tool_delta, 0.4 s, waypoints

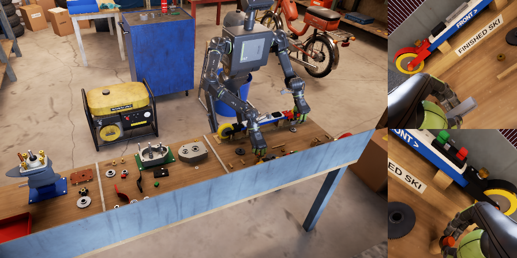R 359 1018 1031, 0 100 0, 35 0 -94, 14, tips 15 32 125, 24 61 126, 7 61 126, -9 40 66, -21 39 59. L 631 981 1279, 0 100 -1, -37 0 93, 11, tips 15 -34 124, 24 -60 125, 6 -60 125, -10 -43 56, -22 -42 51. Base. Camera 1089, 1 64 77, 100 -1 0

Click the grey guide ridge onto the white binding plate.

R500500500500500500486t501512496i499493499m499492497r500501499l500500500 L500500500500500500489t500483494i498508497m500510495r500500500l500500500 B500500500
